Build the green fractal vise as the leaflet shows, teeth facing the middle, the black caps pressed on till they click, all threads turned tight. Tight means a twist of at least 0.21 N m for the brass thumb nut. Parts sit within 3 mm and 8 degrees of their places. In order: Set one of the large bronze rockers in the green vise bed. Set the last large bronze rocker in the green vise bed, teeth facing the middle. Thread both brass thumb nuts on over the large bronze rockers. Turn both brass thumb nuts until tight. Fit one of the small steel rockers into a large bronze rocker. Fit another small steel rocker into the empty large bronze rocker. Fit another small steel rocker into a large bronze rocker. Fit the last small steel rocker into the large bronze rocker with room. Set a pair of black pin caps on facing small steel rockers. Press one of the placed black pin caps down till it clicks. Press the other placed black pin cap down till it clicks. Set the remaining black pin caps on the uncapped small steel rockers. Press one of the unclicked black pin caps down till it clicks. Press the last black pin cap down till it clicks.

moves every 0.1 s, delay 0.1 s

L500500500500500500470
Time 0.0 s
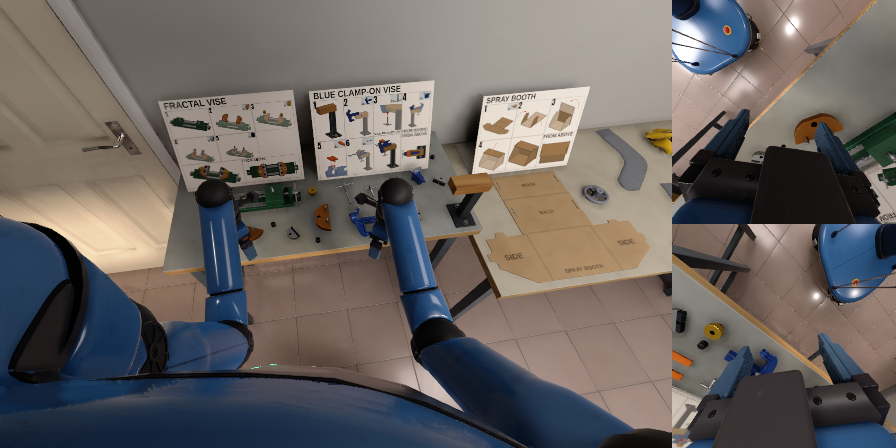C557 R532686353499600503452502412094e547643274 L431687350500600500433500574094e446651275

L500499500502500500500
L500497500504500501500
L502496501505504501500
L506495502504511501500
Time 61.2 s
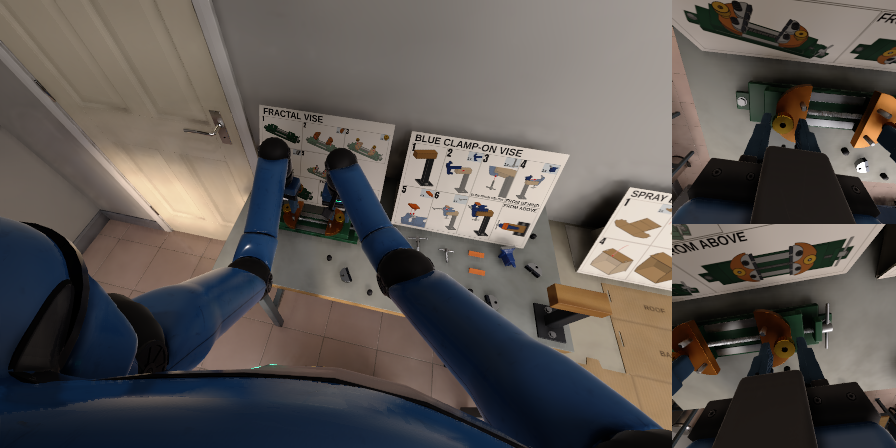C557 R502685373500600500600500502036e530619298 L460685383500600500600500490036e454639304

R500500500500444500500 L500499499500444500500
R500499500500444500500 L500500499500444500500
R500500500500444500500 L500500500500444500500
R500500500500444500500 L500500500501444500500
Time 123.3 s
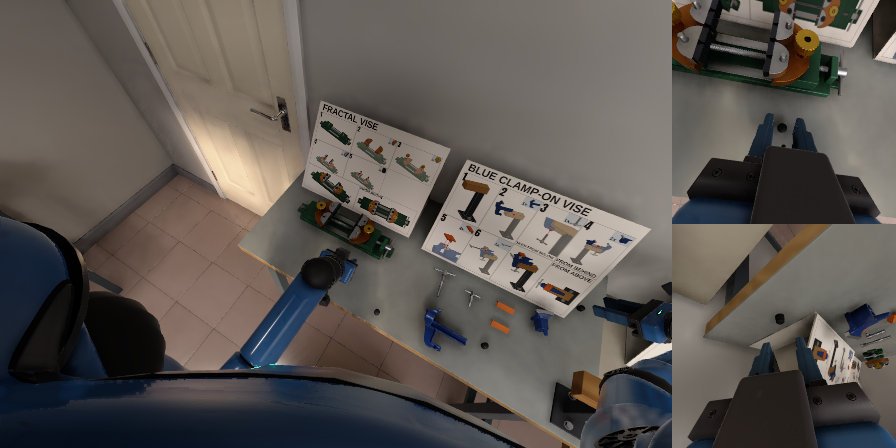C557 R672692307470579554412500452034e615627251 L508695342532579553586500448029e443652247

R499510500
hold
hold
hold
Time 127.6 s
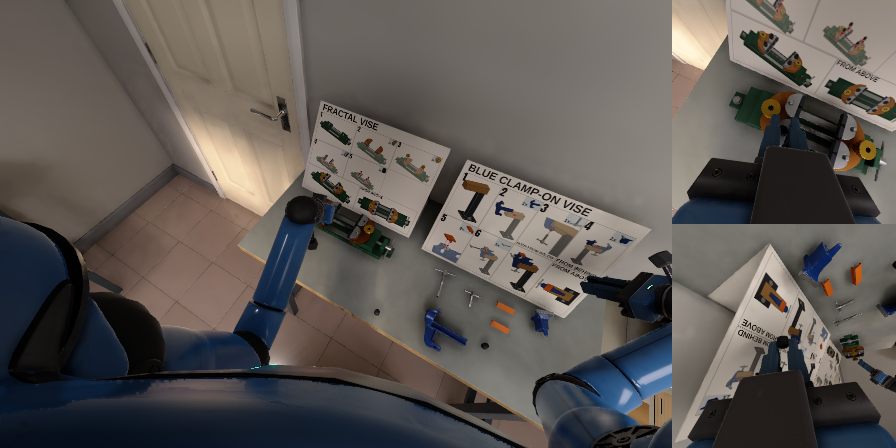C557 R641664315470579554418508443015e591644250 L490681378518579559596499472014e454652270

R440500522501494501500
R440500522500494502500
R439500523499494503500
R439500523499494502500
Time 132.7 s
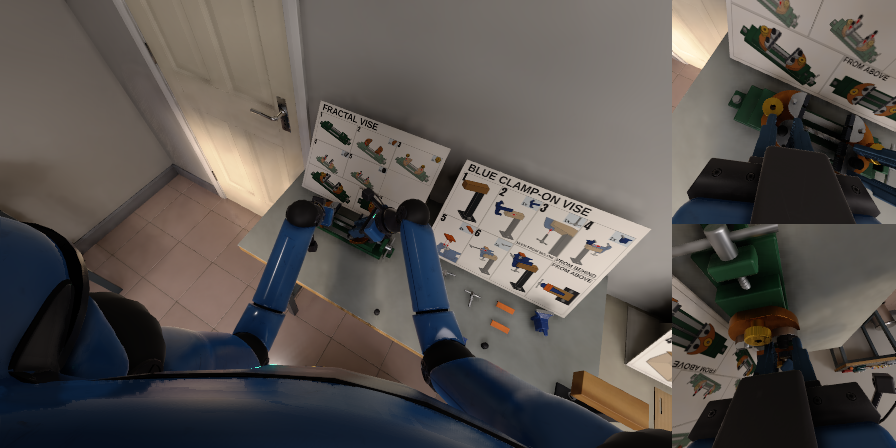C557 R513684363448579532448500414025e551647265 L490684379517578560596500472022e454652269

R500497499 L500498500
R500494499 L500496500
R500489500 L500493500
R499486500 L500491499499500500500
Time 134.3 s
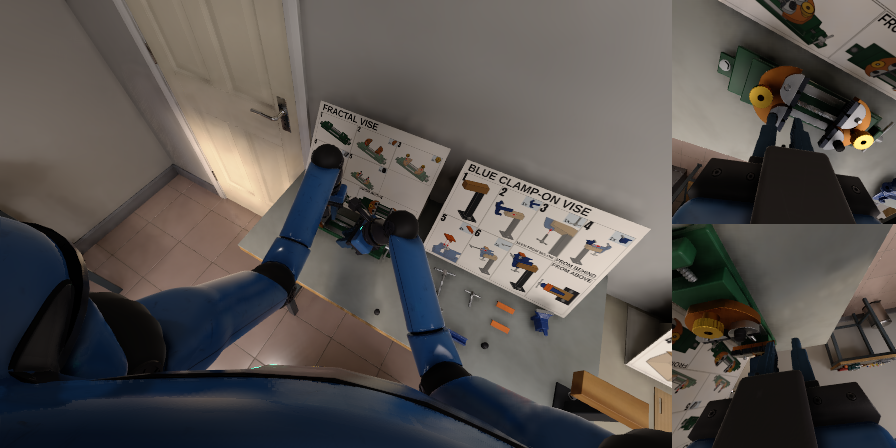C557 R504680352447579532448500414023e550650257 L493684375500600500596501472022e466639302

hold
hold
hold
L500508500
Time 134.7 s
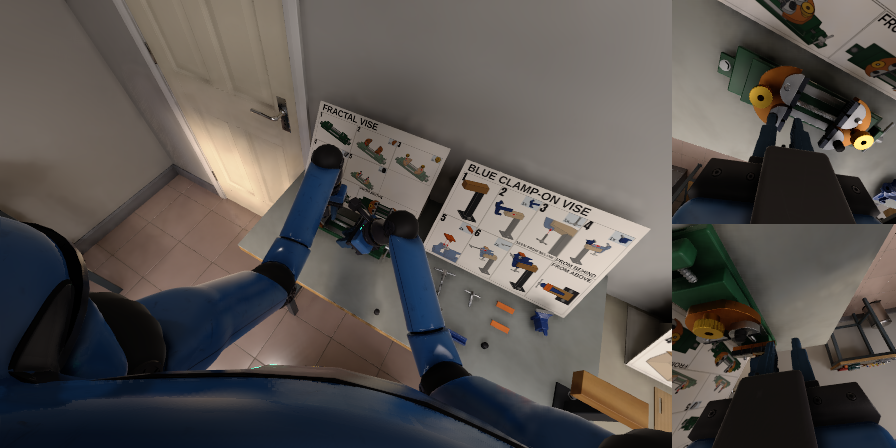C557 R503680352447579532448500414023e550650257 L493684375499600501596501472022e466639301

L500512500
L500514500
L500515500499500499500
L500516500
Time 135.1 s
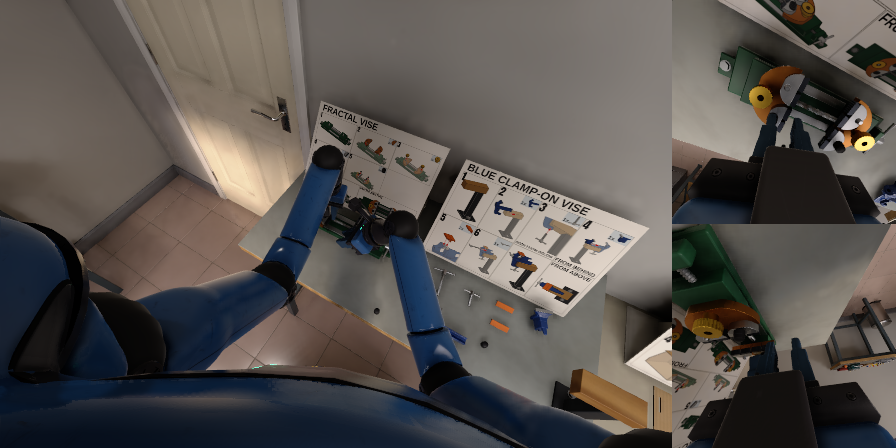C557 R504680353447579532448500414023e550650258 L493684377499600502596501473023e466639303

L500517500
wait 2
L500514500
L500511500
L500507500
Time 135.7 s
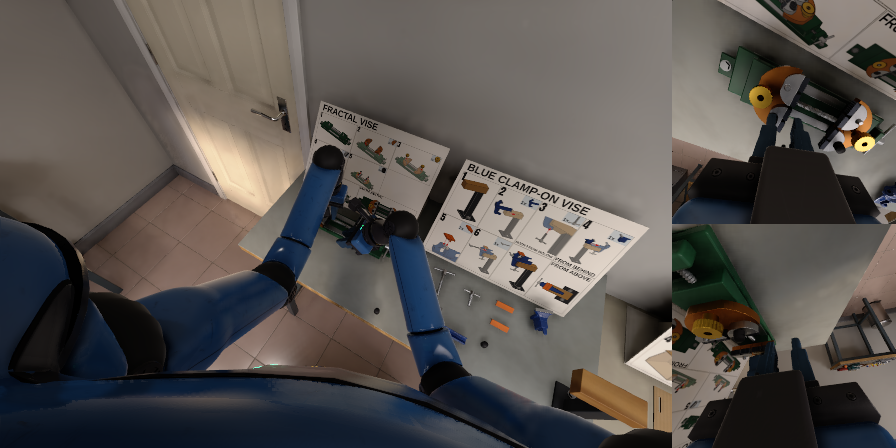C557 R504680352447579532448500414023e550650257 L493684376499600501596502473023e467639302

L500503500
L500502500
hold
hold
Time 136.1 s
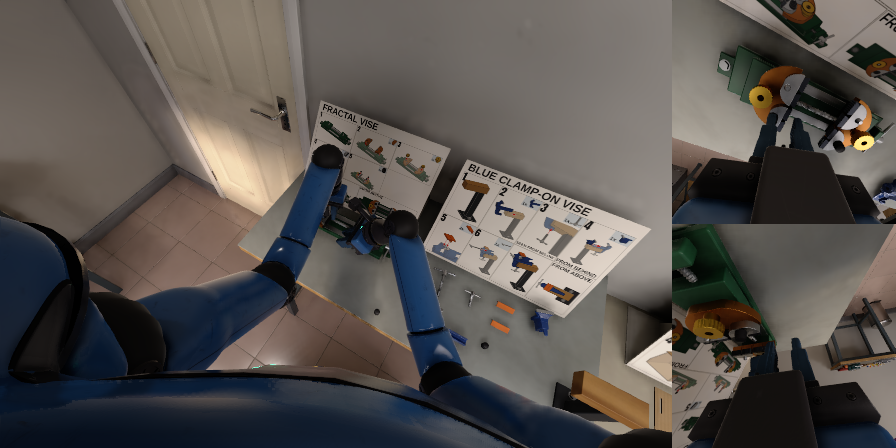C557 R503680352447579532448500414023e550650257 L493684375499600500596501473023e466639301

L500498500
L500493500500499499500
L500488500500496498500
L500486499501491497500
L498490497501478492500
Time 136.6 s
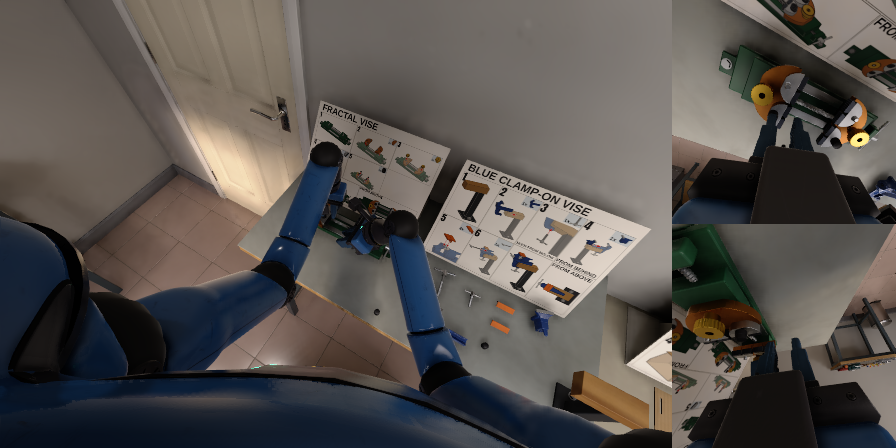C557 R503680352447579532448500414023e550650256 L493680375502600500597499477022e466639301

L496495494500465487500
L495498491498458484500
L494499489495455483500
L494500488492455482500
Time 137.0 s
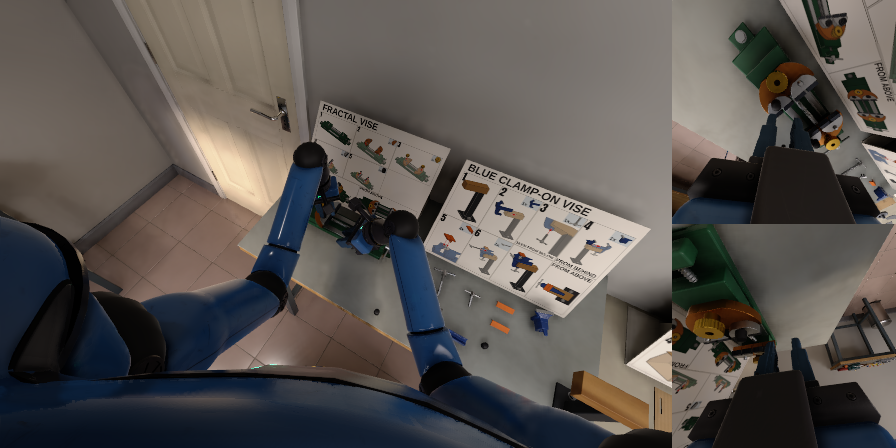C557 R503680352447579532448500414023e550650256 L492678372520598505593479531022e459644294

L494501487490455481500
R501499500 L493500487487456480500
R501497500499500499500 L493500488485457479500
R503495502497500495500 L494500489482459479500
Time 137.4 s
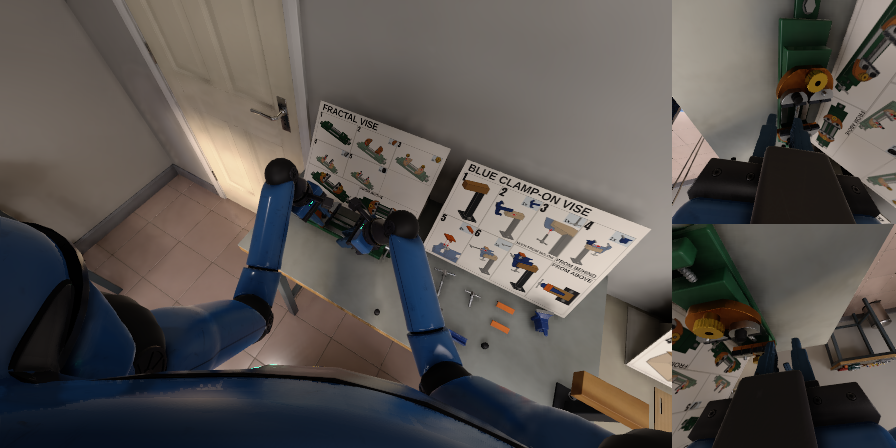C557 R504680352447579532448500414023e550650257 L489678367544589511543469585022e452649283

R506495504493500489500 L495501490480462479500
R511500508487499478500 L496503493481468481500
R516503511482499469500 L497505495483475485500
R517505511481500469500 L498505498489485491500
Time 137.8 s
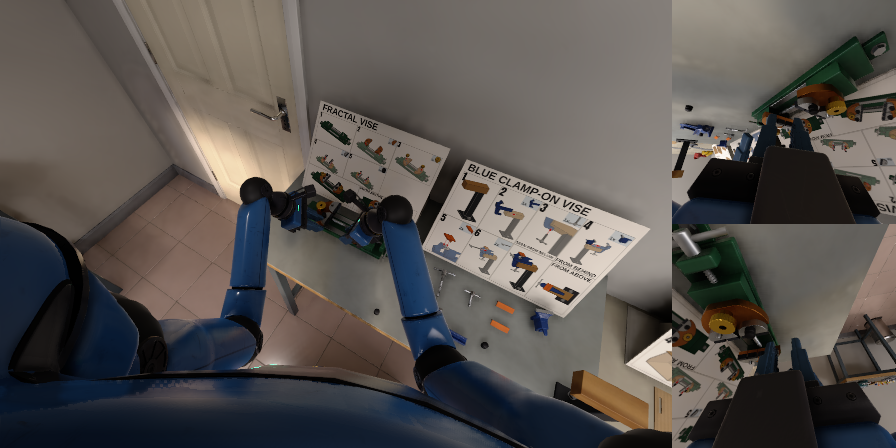C557 R507679355469593519449500414023e544643272 L487679363562577516485492599022e449651275

R514508509485501475500 L499504500496494496500
R508508505491500485500
R503505501497500494500
hold
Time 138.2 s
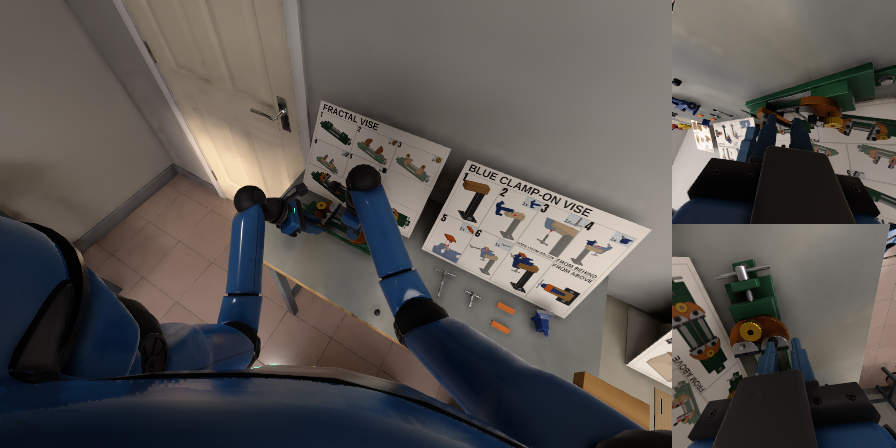C557 R513682357499600500449499414023e538636282 L487680362565574516476500597022e450651273

R501500499500500500500
hold
hold
hold
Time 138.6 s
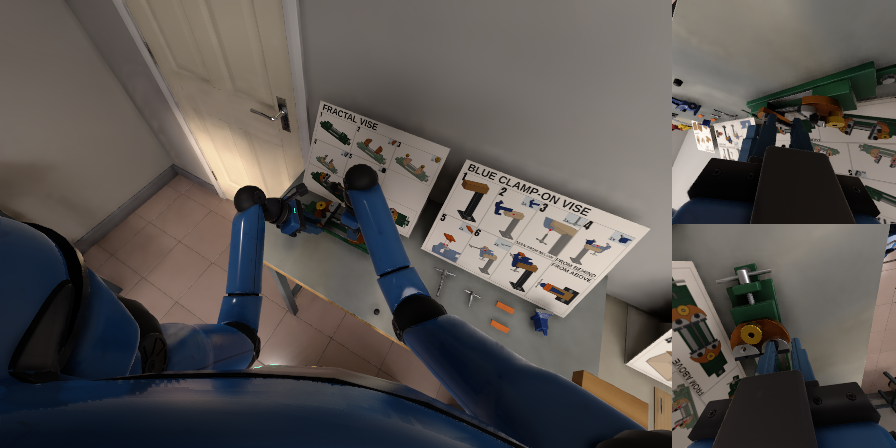C557 R512683358500600500448500414023e538636283 L486680362565574516476499597022e449651274

hold
R500500499
R500501499
R500503499
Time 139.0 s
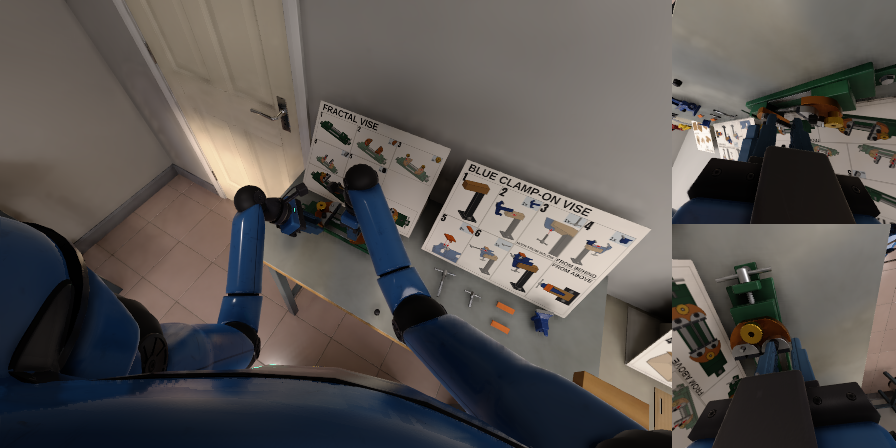C557 R513683358500600500448500414023e538636283 L486680362565574516476500597022e449651274

R500504500
R500503500
R500504500
hold
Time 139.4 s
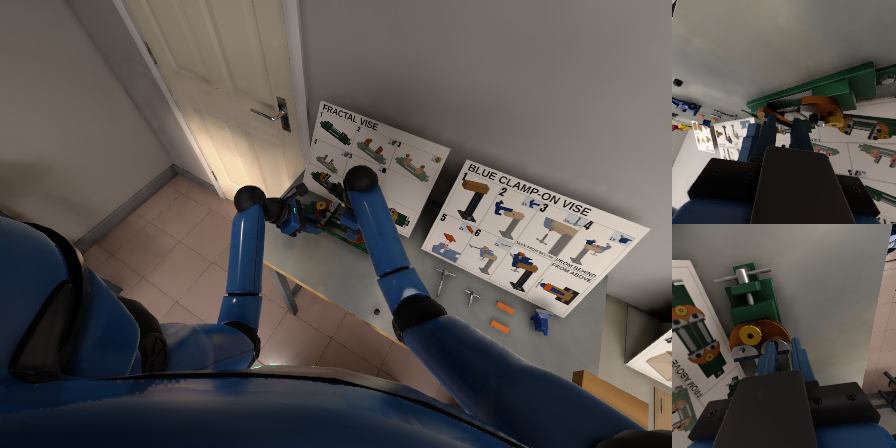C557 R513684358500600500448500414022e538636283 L486680362565574516476499597022e449651274

hold
R500508500
R500512500
R500514500
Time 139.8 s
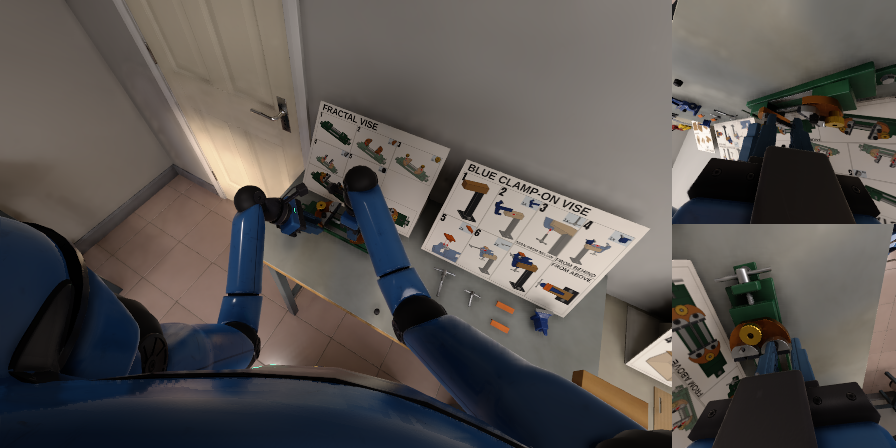C557 R512684359500600501448501414022e538636284 L486680363565574517476499597022e449651275

R501515500
R501517500
hold
R500517500
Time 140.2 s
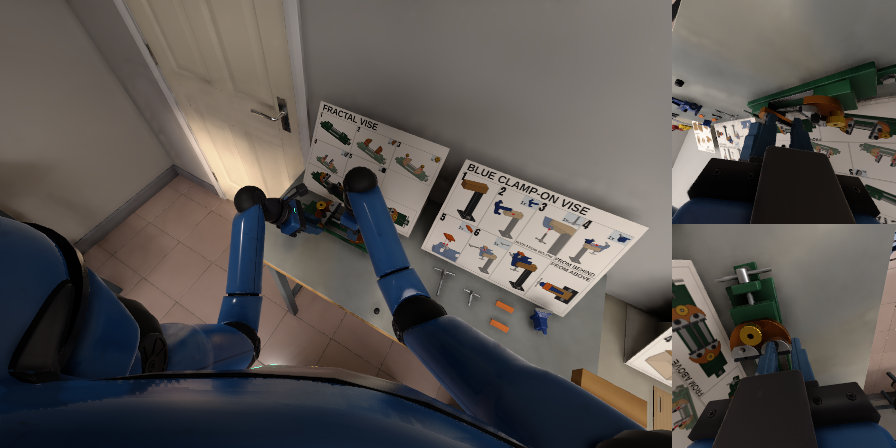C557 R513684359500600502448502414022e538636284 L486680363565574517476499597022e449651276

hold
R500514500
R500511500
R500507500
R500503500
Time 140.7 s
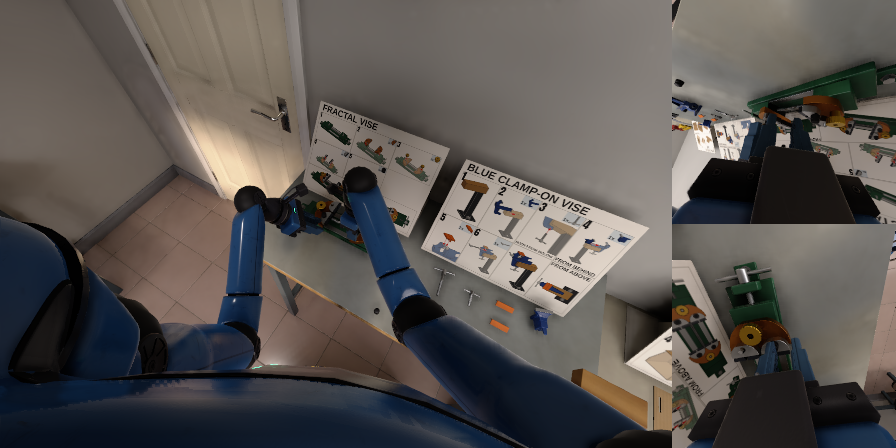C557 R513684359500600502448502414022e538636283 L486680363565574517476499597022e449651275

hold
R500503500
hold
hold
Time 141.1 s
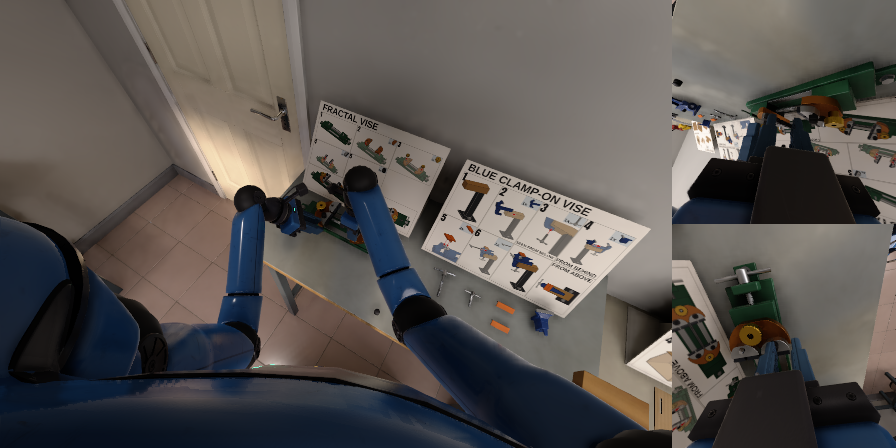C557 R513684358500600500448500414023e538636283 L486680362565574516476499597022e449651274

R500499500500500500497 L500500501500500500507
R501496500 L501498500
R503494498500498499500 L503495496
R507493493501495497500 L506495491
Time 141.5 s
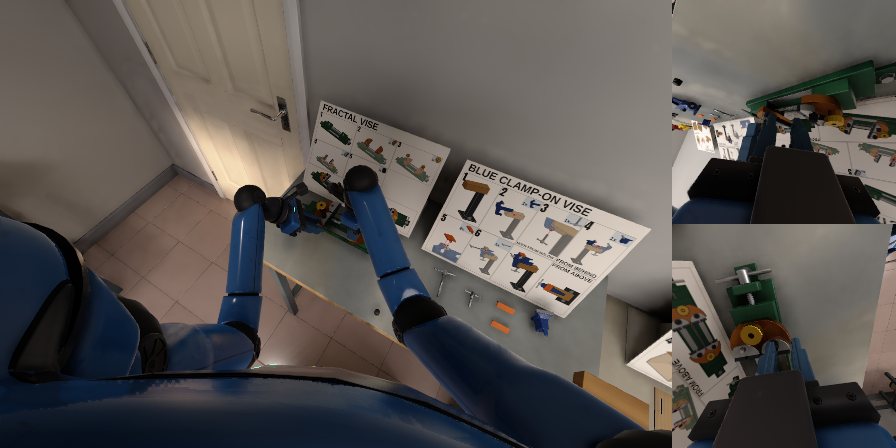C557 R513682357501600500449501414022e538636282 L487679361565574516476500597022e449651273

R517496484502491495500 L512497480
R528499475503487493500 L520498469
R538500467503485492500 L528499458
R545500461503485491500 L533500451
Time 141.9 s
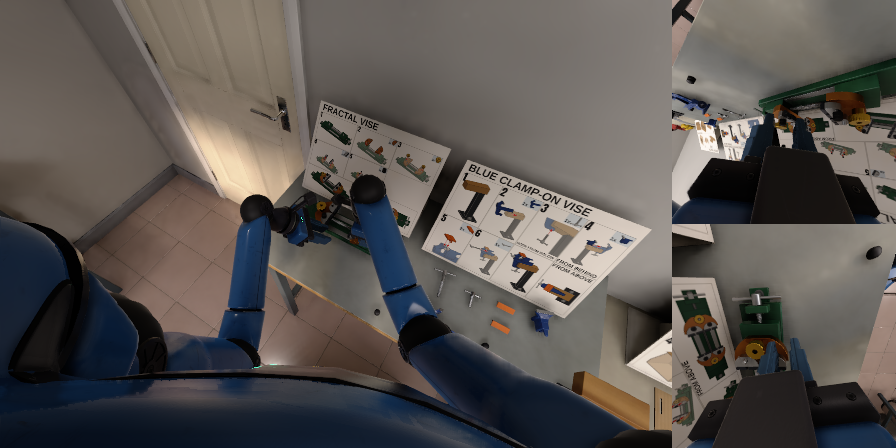C557 R525681347510599506466509406020e543644270 L496678349565574516476499597029e450653261

R549500458503485490500 L535500447
R549500457502485490500 L535500446
R549501458501485489500 L535502446
R549501458500485489500 L534506448
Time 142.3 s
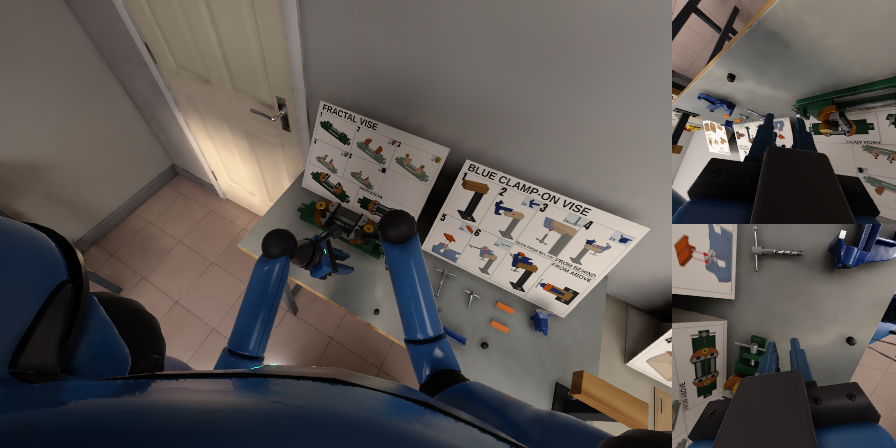C557 R546681329522597513491516402020e551652248 L511679325564575517476499597029e444652243

R549500458500486489500 L531516453
R549500458500486489500 L527526460
R549501458499486488500 L519531472
R549501459499486488500 L511531484
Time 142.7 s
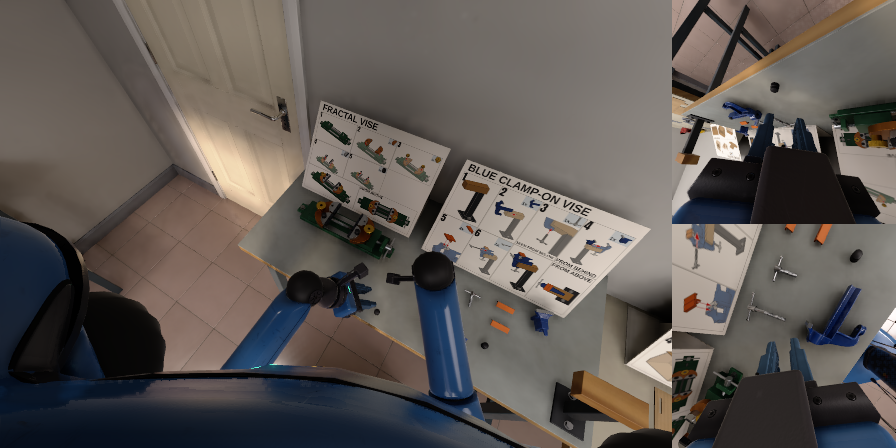C557 R568681310534592519515515402020e555653223 L523688308565574517476499597029e433650237

R549502459499486488500 L505523493
R548504459498487487500 L502512498
R544512463498487487500 L500505500
R538520468498487488500
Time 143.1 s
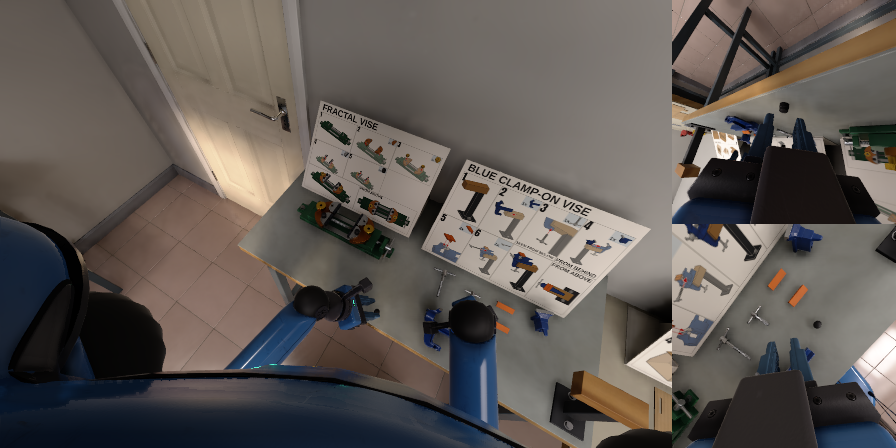C557 R589684292546585526538508408020e549647200 L524695306565574516476499597029e432650237

R527526477498490489500
R516528486498493492500
R508521494499496495500
R503512498
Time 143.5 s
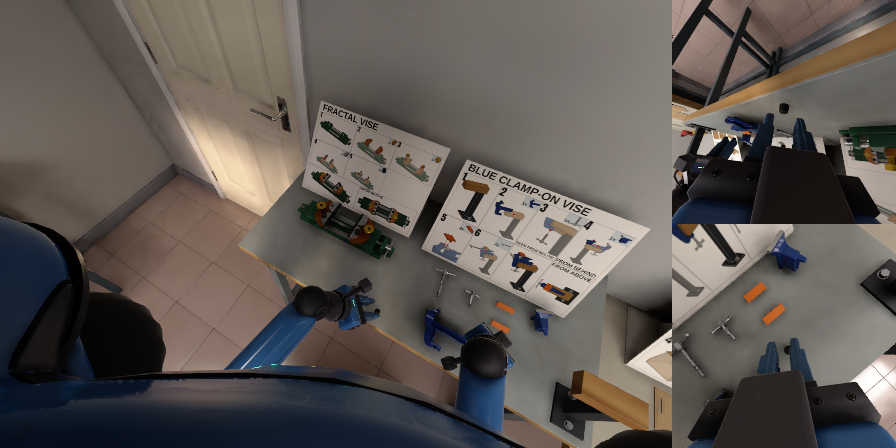C557 R598694285552580529549500413020e541643193 L524695306565574516476499597029e432650237

R501505500
hold
hold
hold
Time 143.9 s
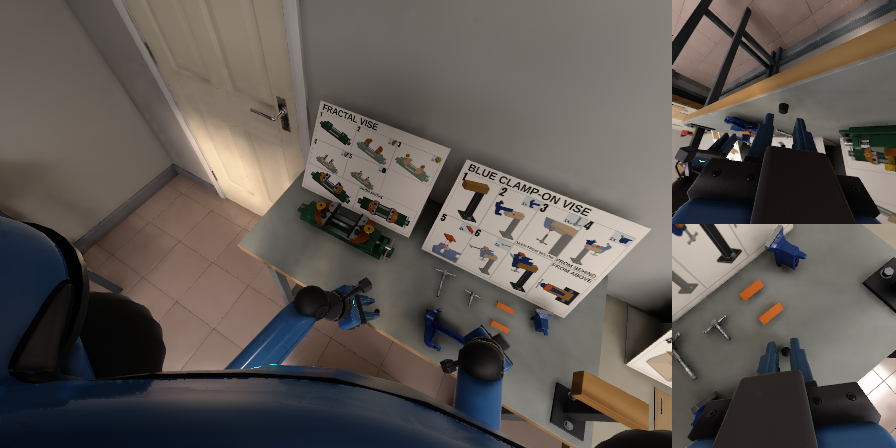C557 R598695285553580529549500413020e541643192 L524695306565574516476499597029e432650237

hold
R500501501 L501501500
R500503501 L503502500
R501506501 L506505500
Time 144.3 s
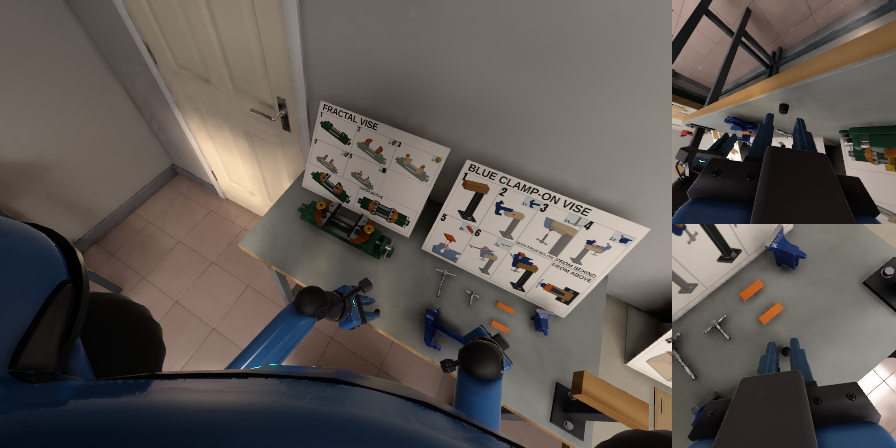C557 R598696285553580529548500413020e541643193 L525696306565574516476499597029e432650238

R502509501 L509509501
R502510501 L510511502499499500500
R502510501 L509510502
R502507501 L507506501500500500500
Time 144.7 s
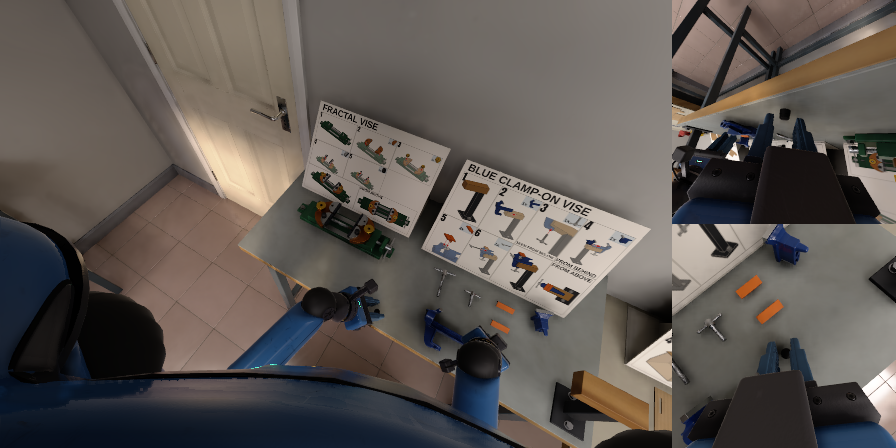C557 R599700286553580529549500413020e541644194 L529700307565574516475500597029e434651241

R501503500 L503503501
hold
L500500500
hold
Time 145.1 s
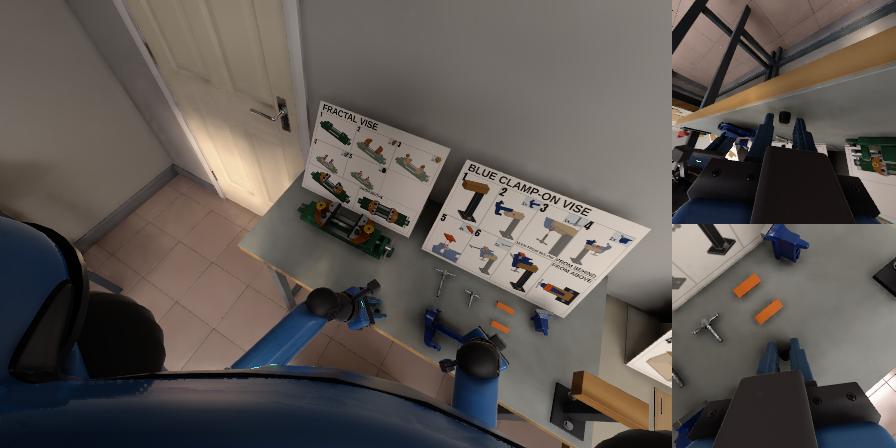C557 R599701286553580529548500413020e540644194 L530701307565574516475500597029e435651242

R500500500
R500500500500500500480 L500500500500500500470
hold
R500500500
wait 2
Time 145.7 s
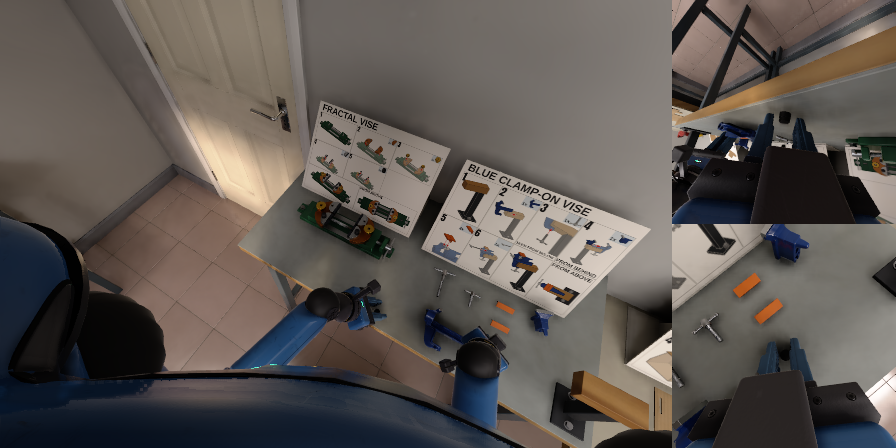C557 R599701286553580529549500413015e540644194 L530701307565574516475500597024e435651242

hold
L500499500
R500496500 L500497500
R500491500 L500492500
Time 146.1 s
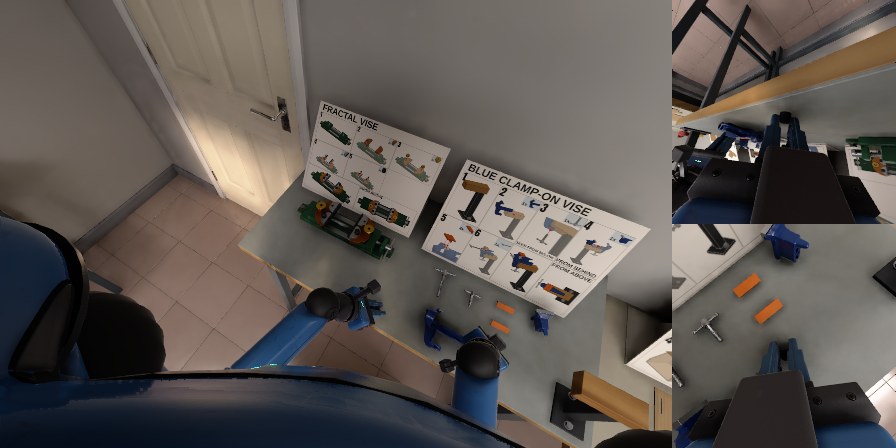C557 R599701286553580529548500413015e540644194 L530701307565574516475500597014e434651242

R500479500 L500480500
R499467502500499500500 L500469501
R494459506499495500500 L497462506500498500500
R488458513500491500500 L493460514500495500500
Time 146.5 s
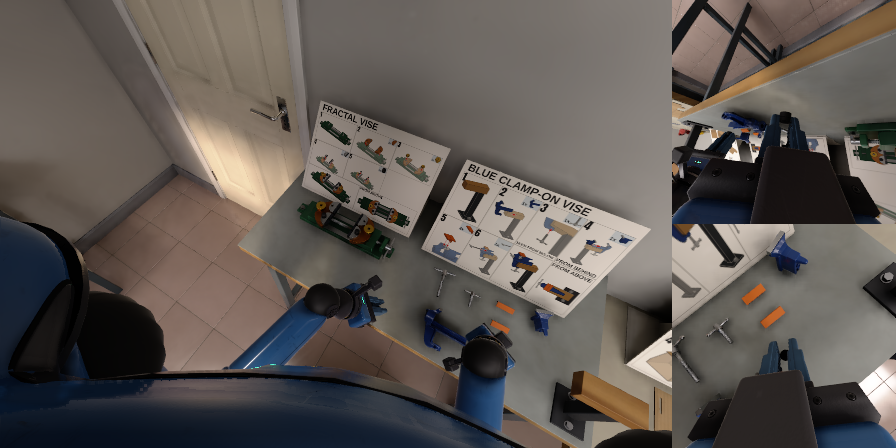C557 R598690286552580530550500413015e541643194 L529690307565574517475500597014e435651242

R480468524500487500500 L488468527500493500500
R471480535500483500500 L483480539500492500500
R464491543500482500500 L479491549500491500500
R460498547500482501500 L476497555500491500500
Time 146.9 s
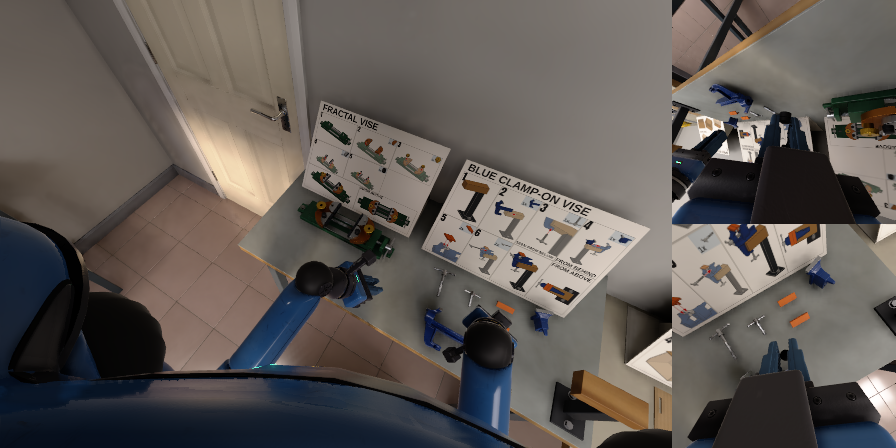C557 R588677299545580541568500426015e550647199 L523678321563574523465500594014e442652245

R458500549500482501500 L474500557500490500500
R457500549500481500500 L474500557501490501500
R457500549500481500500 L474500557501490501500
R457500549500481501500 L473500557500490501500
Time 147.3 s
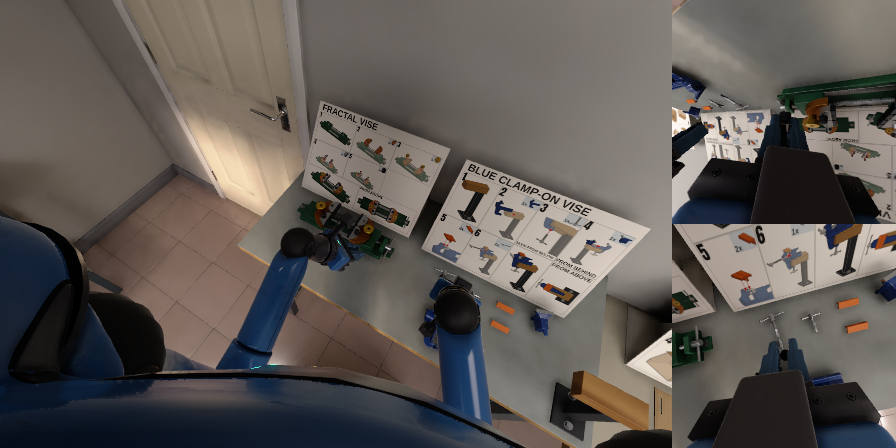C557 R569677320532580551585499448015e556652215 L512678346559574532452500587014e449653256

R457500549501481501500 L473500557500490500500
R457500549501482501500 L475500556500491500500
R457500549500482501500 L477501552501491501500
R458500549500481500500 L479501546501490501500
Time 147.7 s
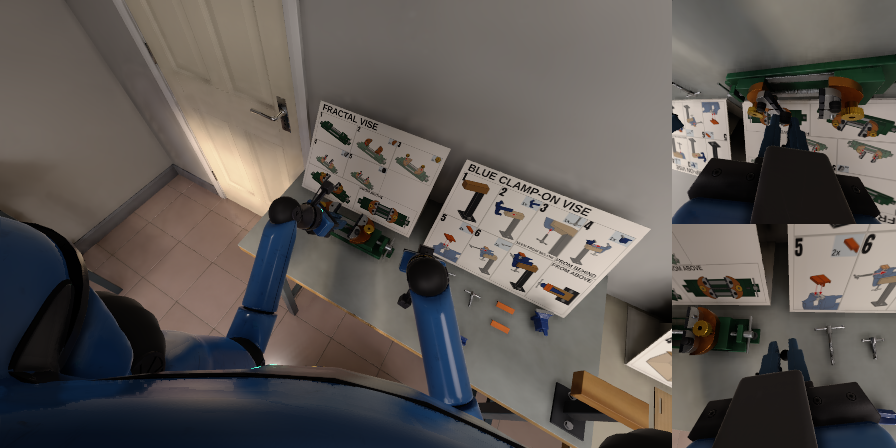C557 R550677341516580558596500474015e554653235 L500678371554574540440501580014e453652273

R458500549500481500500 L484502534500491500500
R458500548500482501500 L490504521500494500500
R462501544501482501500 L495504510500496500500
R467502539501482501500 L499503503
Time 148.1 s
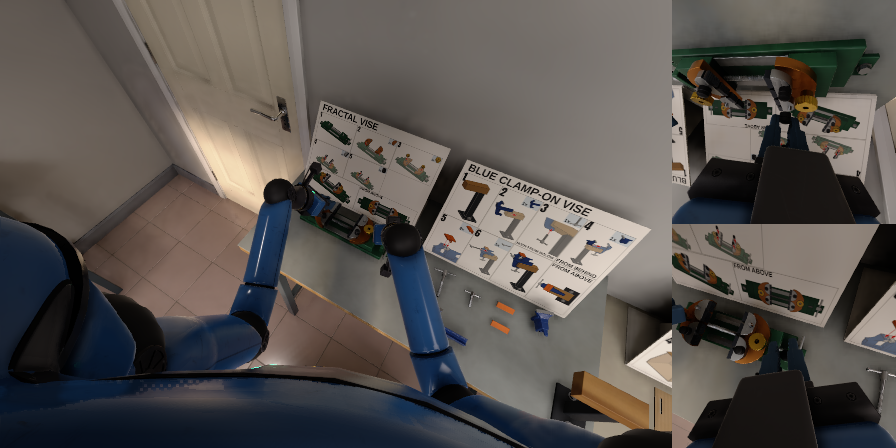C557 R531677362499580560600500502015e549650254 L493679384549575546431501572014e453650280

R475506529500484501500
R485510519500488500500
R494510510501493500500
R498506503
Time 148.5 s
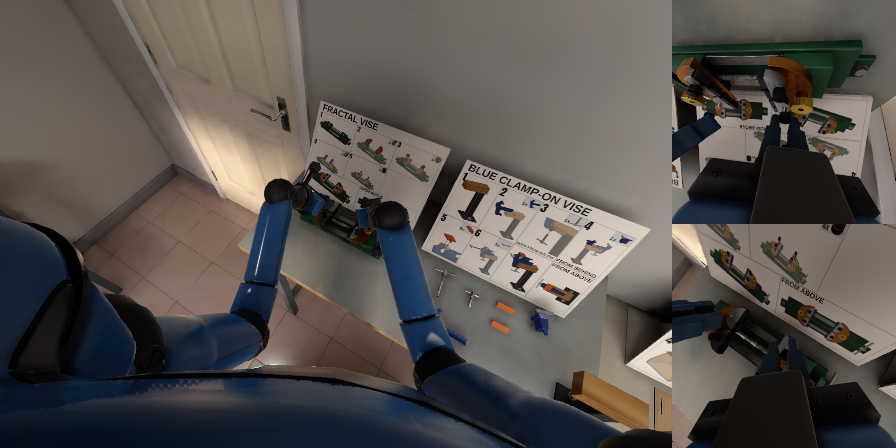C557 R521680374486580558597500523015e547647263 L493680385548575546430500572014e453650280

R500503500
hold
hold
hold
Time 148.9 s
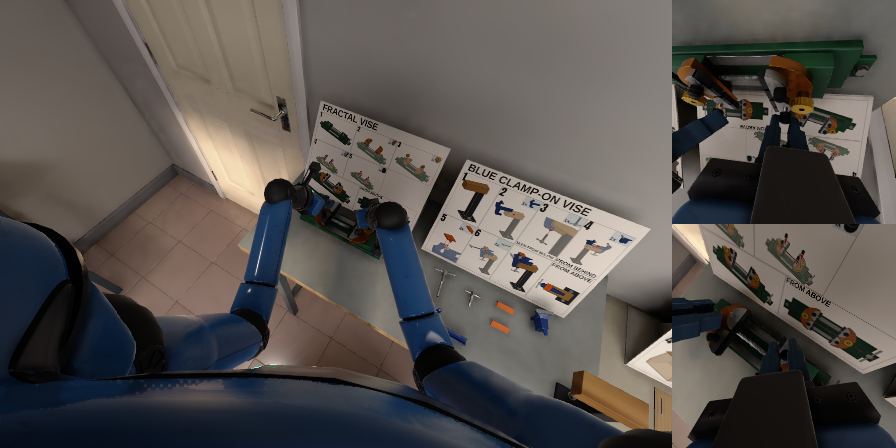C557 R520681374485580559597500524015e547648263 L493680385548575546430500572014e453650280

hold
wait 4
L501500502
L504501504501500500500
R500502500 L508503507
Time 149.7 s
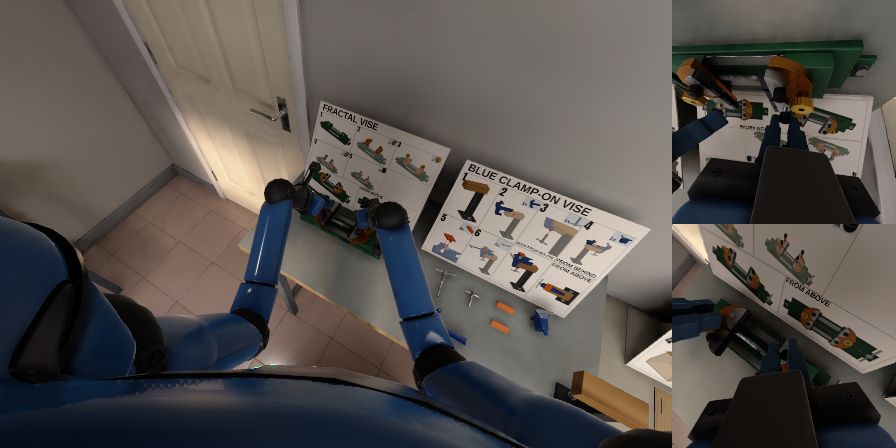C557 R520682374486580559597500524015e547648263 L494680385548574546430500572014e453650280

R500504500 L509503510
R501505499 L507503508
R501505499 L504503503
R500504500 L501504501
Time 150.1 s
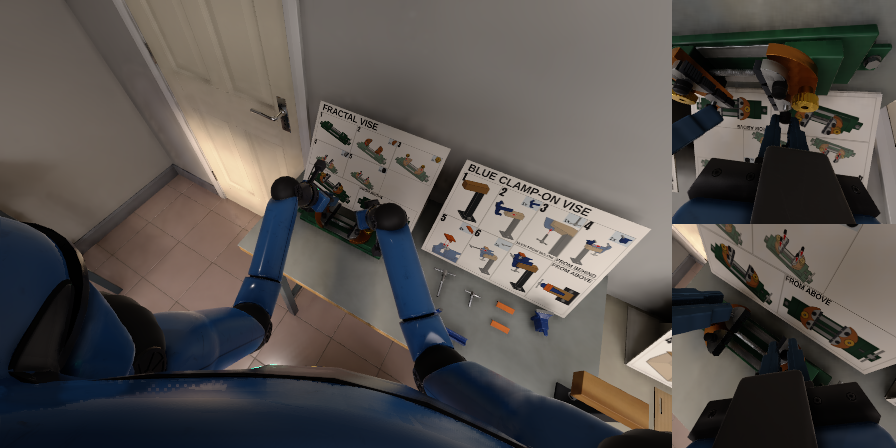C557 R521683374485579559597500524015e547648262 L497682389548574547430500572014e454649283

R500503499500499500500 L500506500
L500505499
hold
L500502500
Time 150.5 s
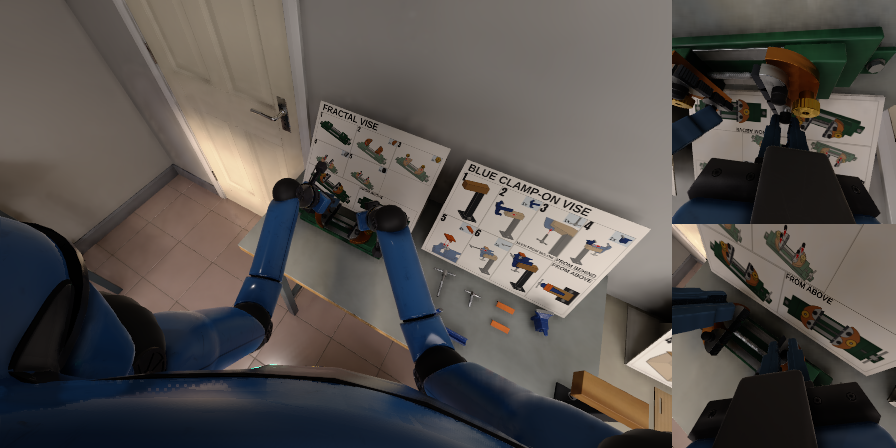C557 R521684374485579559597500525014e548648263 L497684389548574547430500572014e454649283

hold
hold
R500500499500500500510 L500500500500500500510
R500500499500500500508 L500500500500500500509
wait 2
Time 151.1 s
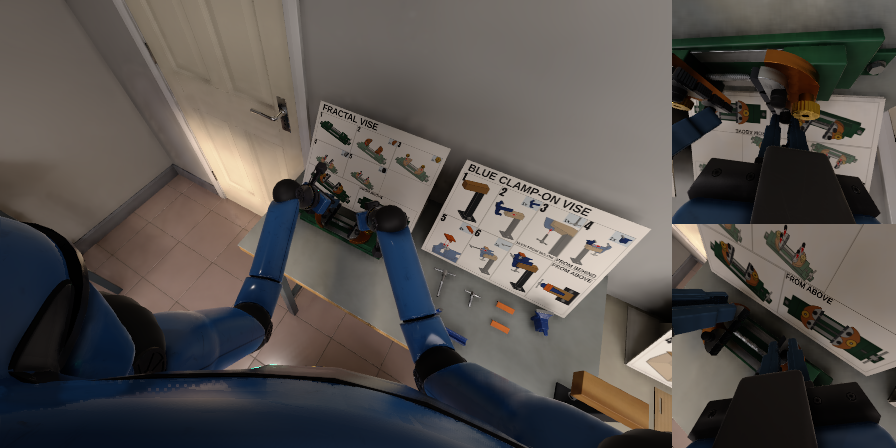C557 R521684374485579559597500525025e548648262 L497684389548574547430500572022e454649283

hold
hold
R500497500
R500493500
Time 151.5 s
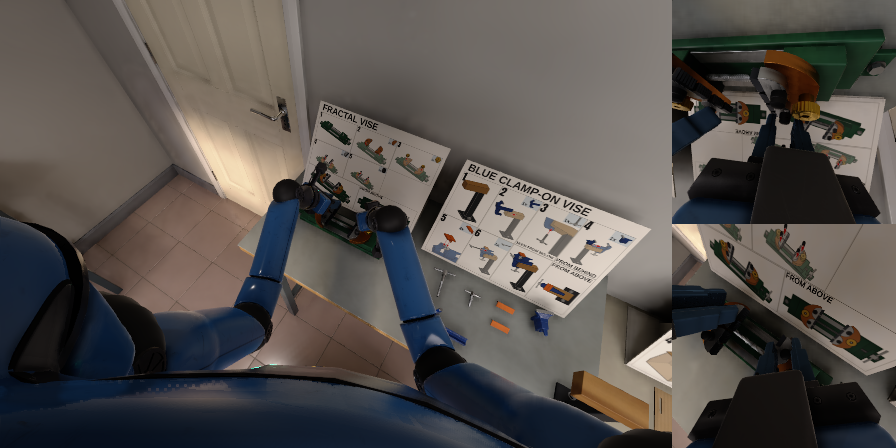C557 R520684374485579559597500525023e548648262 L497684389548574547430500572024e454649283

R500482500
R500467500 L500497500
R500458500 L500494500
R500455500 L500492499
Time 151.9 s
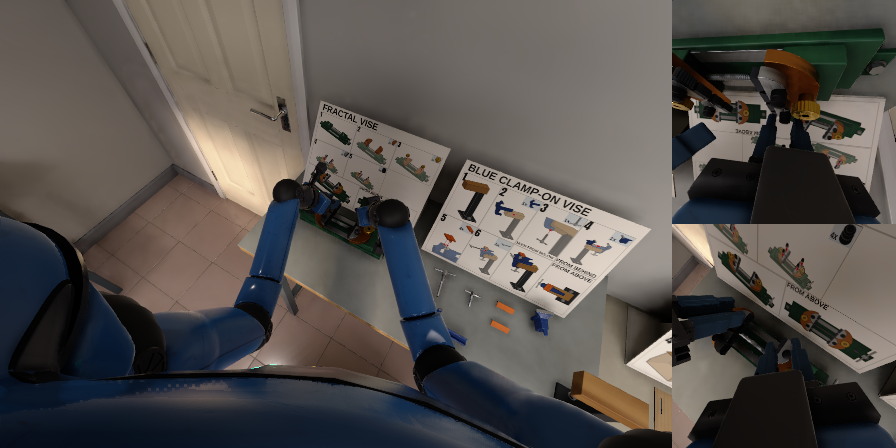C557 R520674374485579559597500525023e547647265 L497683389548574547430500572023e454649283

R500462495 L500493498497500504500
R500477488 L501495497491500509500
R499490484499500500500 L502498495484500517500
R499500482 L503501493475500526500
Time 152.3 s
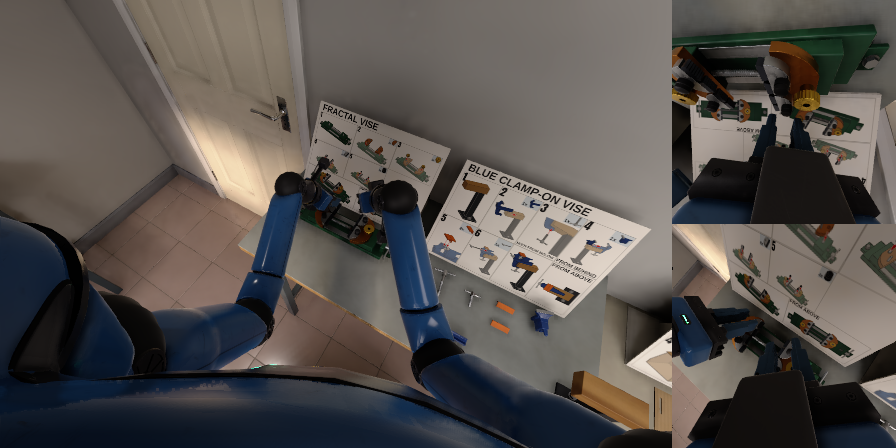C557 R521660371485579559597500525023e547647265 L498681388540583539430500572023e458646290

R500504485 L503501492473500528500
R500505493 L502502493476500525500
R500503498 L501504494483500518500
R499501499 L500503497491500509500
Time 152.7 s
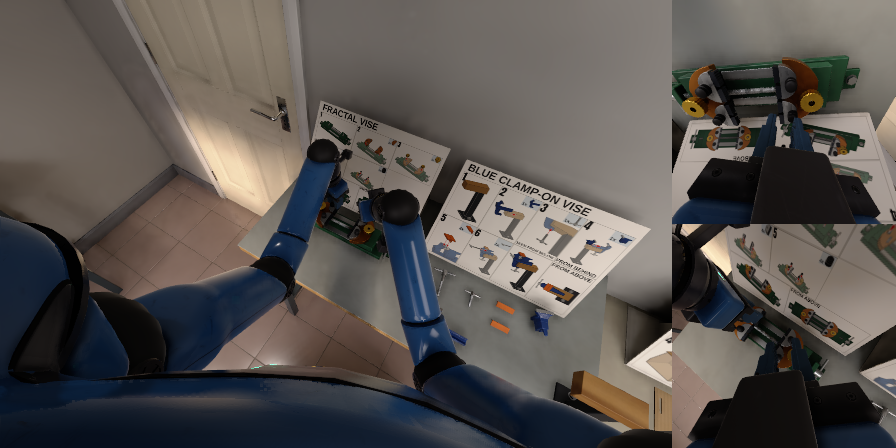C557 R520661365485580558597500525023e547648261 L498682385505600505431500572023e469634308

L499504498
L499504499
L500504499500500500500
hold
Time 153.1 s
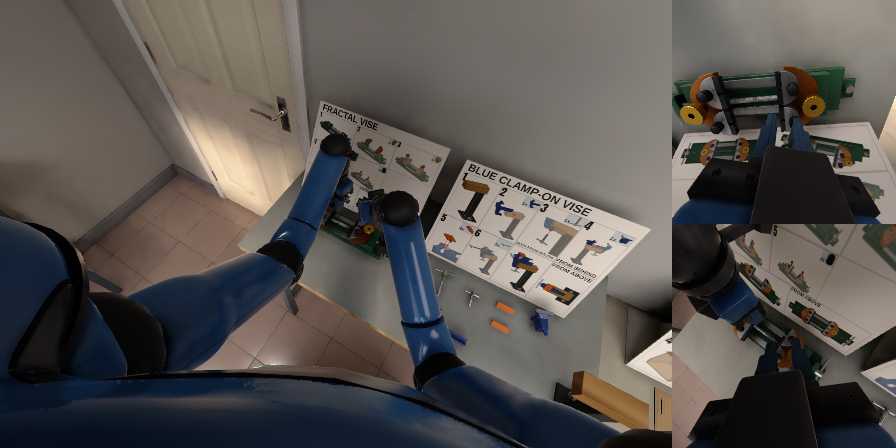C557 R520661365485580559597500525023e547648261 L499684384500600500431500572023e470633310

L500504500
hold
hold
hold
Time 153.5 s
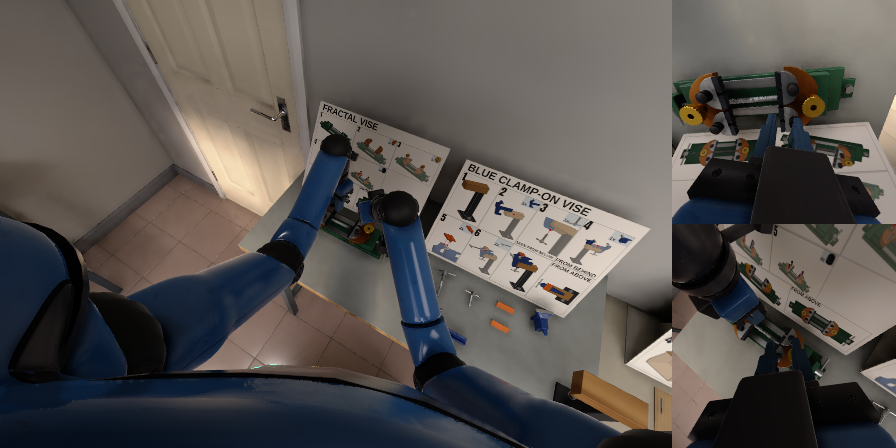C557 R520661366485580559597500525023e547648261 L498684385500600500430500572023e470633310

hold
hold
R500500502
hold
hold
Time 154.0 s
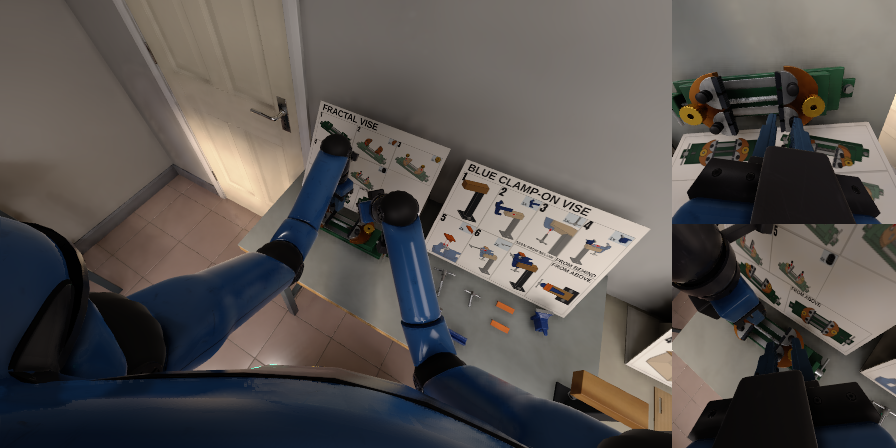C557 R520661366485580559597500525023e547648261 L498684385500600500430499572023e470633310

hold
L500508499
L500512499
L500514499
